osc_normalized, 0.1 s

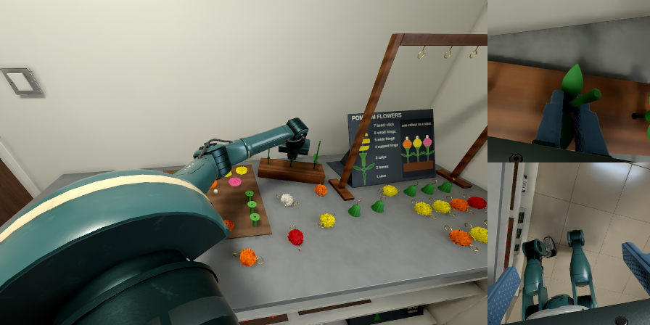R 388 -151 374, 0 0 -100, 0 -100 0, 110. L 645 507 96, 46 35 -82, 62 -78 2, 13. Base. Head 55 32. Camera 81 73 497, 49 69 -54, 82 -58 0

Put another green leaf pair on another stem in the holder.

[0.000, 0.000, 0.000, 0.000, 0.000, 0.000, -1.00, 0.000, 0.000, 0.000, 0.001, -0.005, 0.000, 0.55, 0.000, 0.000, 0.000, 0.000, 0.000]
